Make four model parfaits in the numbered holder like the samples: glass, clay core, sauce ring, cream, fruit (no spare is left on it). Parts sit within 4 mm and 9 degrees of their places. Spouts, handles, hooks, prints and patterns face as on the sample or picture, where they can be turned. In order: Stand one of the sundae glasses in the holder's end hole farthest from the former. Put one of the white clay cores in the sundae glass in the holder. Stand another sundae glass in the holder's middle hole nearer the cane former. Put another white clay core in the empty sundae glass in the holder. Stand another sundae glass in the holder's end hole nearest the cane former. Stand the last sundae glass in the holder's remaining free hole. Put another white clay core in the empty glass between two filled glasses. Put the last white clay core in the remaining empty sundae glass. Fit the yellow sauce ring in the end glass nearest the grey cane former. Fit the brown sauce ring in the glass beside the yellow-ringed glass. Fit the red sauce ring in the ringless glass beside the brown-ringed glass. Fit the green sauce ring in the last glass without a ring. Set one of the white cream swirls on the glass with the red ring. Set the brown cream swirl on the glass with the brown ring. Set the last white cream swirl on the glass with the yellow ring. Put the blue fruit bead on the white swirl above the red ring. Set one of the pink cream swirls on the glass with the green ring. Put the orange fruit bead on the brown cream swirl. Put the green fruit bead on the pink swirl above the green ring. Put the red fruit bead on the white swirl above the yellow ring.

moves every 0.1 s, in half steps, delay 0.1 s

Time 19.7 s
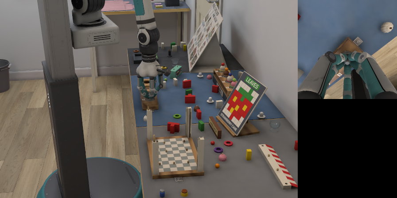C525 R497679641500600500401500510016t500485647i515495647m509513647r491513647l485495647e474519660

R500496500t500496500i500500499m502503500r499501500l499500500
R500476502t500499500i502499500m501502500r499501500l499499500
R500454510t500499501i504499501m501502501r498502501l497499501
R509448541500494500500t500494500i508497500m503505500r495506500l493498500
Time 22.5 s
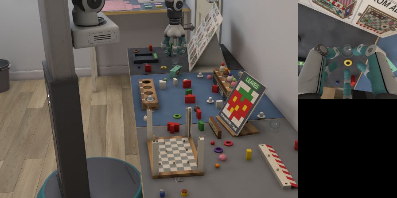C525 R529673761499600500441499419050t500467647i532490647m519527647r481527647l468490646e483525729

hold
R500498498
hold
hold
R499498496
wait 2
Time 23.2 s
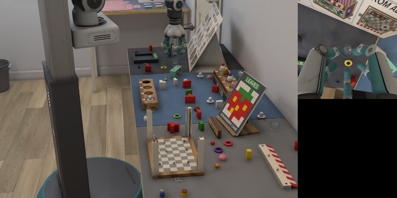C525 R529673761500600500441500419050t500467647i532490647m519527647r481527647l468490646e483525729

hold
R500516498
R500532500
R500540500
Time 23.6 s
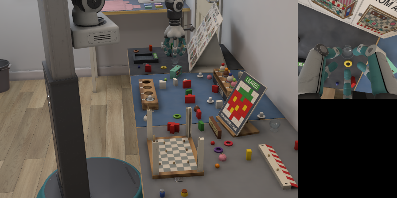C525 R530678761499600500441500419050t500467647i532490647m519527647r481527647l468490646e485528730

R500538498
R497528497
R498516498
R500506498
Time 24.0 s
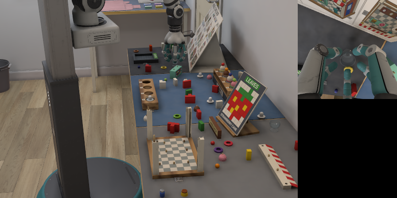C525 R529683761499600500441499419050t500467647i532490647m519527647r481527647l468490646e488532733

hold
R500498498
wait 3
Rt500504500i496501500m498497500r502497500l503501500
Rt500506500i495501500m497496500r503496500l504501500
Ri495501500m497496500r503496500l504501500
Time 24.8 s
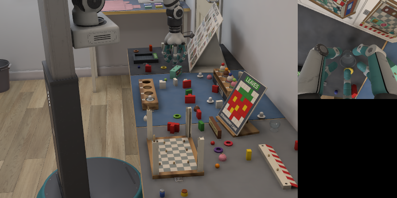C525 R529684761500600500441500419048t500469647i530490647m519526647r481526647l469490646e488532733

Rt500506500i495502500m497496500r503496500l505501500
Rt500505500i495502500m497496500r503496500l504502500
Rt500505500i495502500m497496500r503496500l504502500
Rt500501500i497501500m500499500r502498500l505502500
